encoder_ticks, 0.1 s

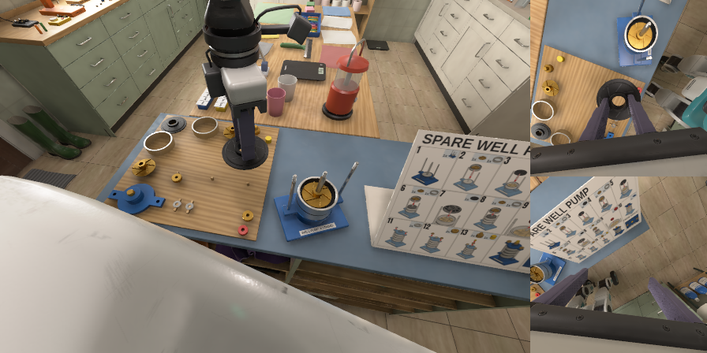R joints 148 70 -115 100 -65 115 -119, 360 -400 1201, 0 0 -100, -48 -88 0, 128. L joints 119 45 -105 116 111 -87 19, 387 177 1062, 0 1 -100, -75 -66 -1, 40. Torso joints 398. Base. Head 23 54. Camera 137 28 1357, 54 23 -81, 39 -92 0
3730,2840,736,3190,1306,3362,689,128,3405,2558,849,3369,3307,1060,2269,40,398,0,0,2048,2308,2667

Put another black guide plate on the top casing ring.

3729,2840,736,3190,1306,3361,688,128,3414,2546,848,3367,3320,1067,2277,30,399,0,0,2048,2307,2666
